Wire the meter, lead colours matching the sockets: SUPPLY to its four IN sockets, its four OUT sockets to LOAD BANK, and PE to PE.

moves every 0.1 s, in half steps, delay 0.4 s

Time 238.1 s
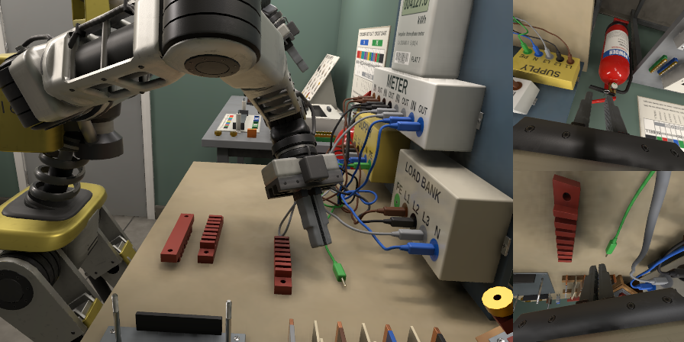C519 R528570376525579444591500542004e490496344 L534518524564577498504500600022e442500564

hold
hold
R510504500500492500526
R517508500499486498500
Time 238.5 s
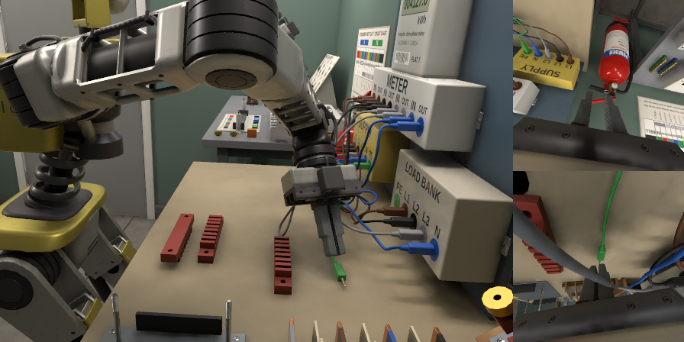C519 R532573376519579442595500531004e494499349 L534518524564577498504500600022e442500564

R512514499500490500500
R503518500
R500522500
R500524500
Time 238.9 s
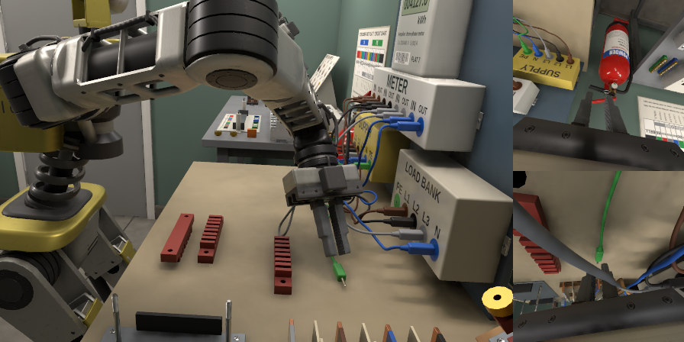C519 R534574376521579442594500535027e494499349 L534518524564577498504500600022e442500564

R500520500
R500516500
R500510500
hold
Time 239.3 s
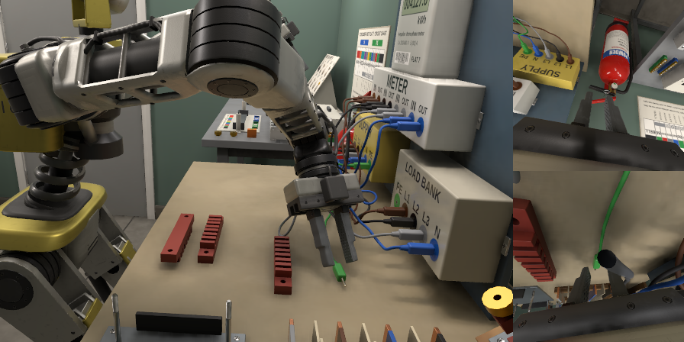C519 R535578376523579443593500537030e495501350 L534518524564577498504500600022e442500564

hold
R500500500500500500471
hold
hold
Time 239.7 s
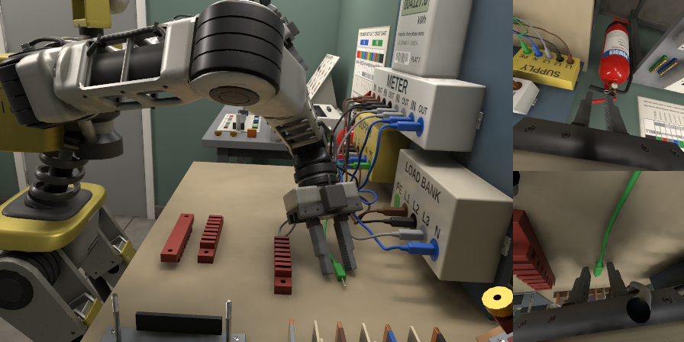C519 R535581376523579443593500537030e496503350 L534518524564577498504500600022e442500564

hold
hold
hold
hold
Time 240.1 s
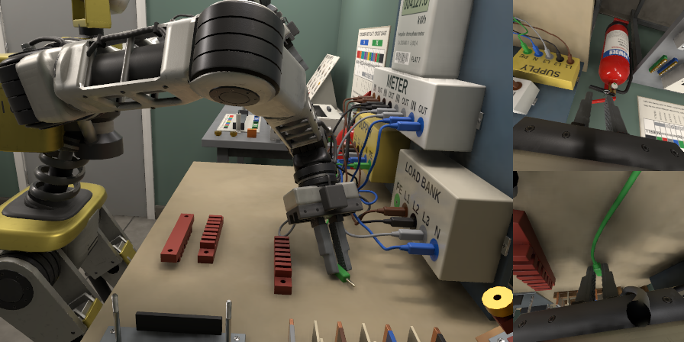C519 R535581377523579443593500537012e496503350 L534518524564577498504500600022e442500564

R489478498500492500500
R479454498500482500500e478464476
R482440498499470498500
R487436499500458500500
R494432502500450500500
R501432504498444501500
R510442510498444501500e450474457
